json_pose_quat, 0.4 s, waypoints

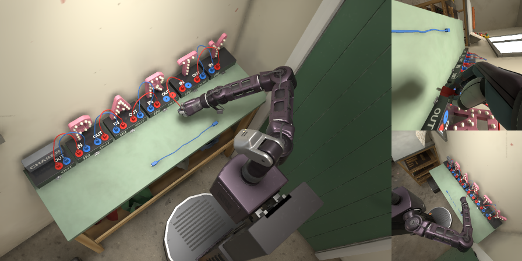R 488 -116 935, 62 17 -77, -13 98 11, 7, tips 12 27 104, 21 47 106, 5 45 105, -9 36 47, -18 35 43. Base. Camera -18 399 2285, 26 -34 -90, -62 -78 11
{"arm": {"position": [0.488, -0.116, 0.935], "rotation": [0.334, -0.043, 0.938, 0.076], "gripper": 0.007, "thumb": [0.012, 0.027, 0.104], "index": [0.021, 0.047, 0.106], "middle": [0.005, 0.045, 0.105], "ring": [-0.009, 0.036, 0.047], "little": [-0.018, 0.035, 0.043]}, "base": [0.000, 0.000, 0.000]}

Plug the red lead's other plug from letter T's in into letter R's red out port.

{"arm": {"position": [0.537, -0.140, 0.941], "rotation": [0.507, 0.024, 0.860, 0.063], "gripper": 0.000, "thumb": [0.015, 0.047, 0.097], "index": [0.018, 0.036, 0.102], "middle": [0.005, 0.037, 0.101], "ring": [-0.009, 0.035, 0.047], "little": [-0.018, 0.034, 0.043]}}
